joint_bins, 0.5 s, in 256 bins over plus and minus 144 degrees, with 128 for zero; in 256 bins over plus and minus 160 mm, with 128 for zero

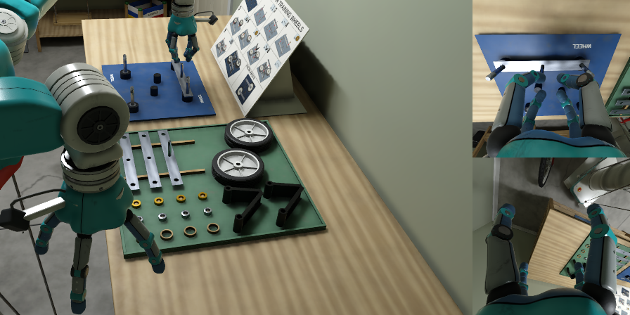R joints 134 57 -115 89 -46 83 130, 460 -210 1175, -1 0 -100, -7 100 0, 126, tips 0 -73 123, 72 0 123, 0 72 123, -72 0 123. L joints 65 108 -91 71 -61 72 -48, 304 729 962, 2 -3 -100, 95 -32 2, 28, tips 0 21 123, 21 0 123, 0 -21 123, -21 0 123. Torso joints 443. Base. Camera 666 -617 1677, -10 79 -61, 98 19 9

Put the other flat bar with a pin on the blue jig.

128 128 128 128 128 128 128 255 128 128 128 128 128 128 128 128 128 128 128 128 130 131 134 150 120 128 149 60 128 128 128 128 128 128 128 128 128 128 128 128 128 128 128 128
